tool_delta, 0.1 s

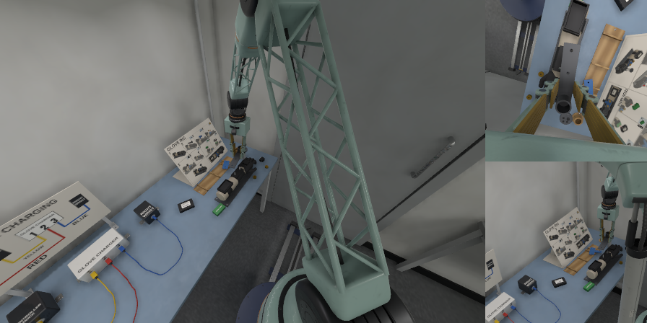R -29 658 759, -1 100 -1, -93 -1 36, 39. Base. Head -14 44. Camera 857, 0 69 72, 100 0 0

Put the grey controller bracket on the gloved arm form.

R498497522500499515491 B500500500
